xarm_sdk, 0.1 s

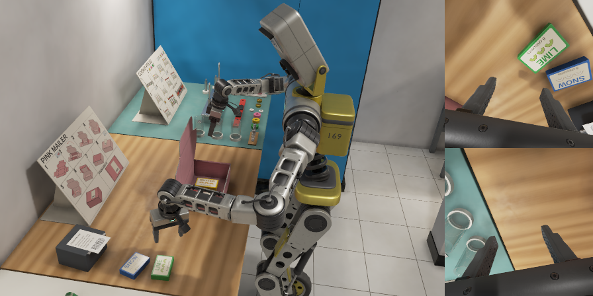R 416 -265 120, 21 0 -98, 0 100 0, 70. L 432 418 104, 11 -18 -98, 84 54 0, 70. Base. Camera 122 1460 1099, 12 -84 -52, -99 -16 3
right.set_servo_cartesian([415.7, -265.1, 120.3, -179.9, 12.4, -179.7])
right.set_gripper_position(538)
left.set_servo_cartesian([432.3, 417.8, 104.3, -179.7, 12.1, 122.5])
left.set_gripper_position(540)
base.move(0.0, 0.0, 0.0)

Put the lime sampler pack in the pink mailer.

right.set_servo_cartesian([415.7, -265.0, 120.4, -179.9, 12.4, -179.7])
left.set_servo_cartesian([436.0, 458.9, 99.8, -180.2, 11.8, 105.9])
base.move(-0.1, 0.0, 0.0)
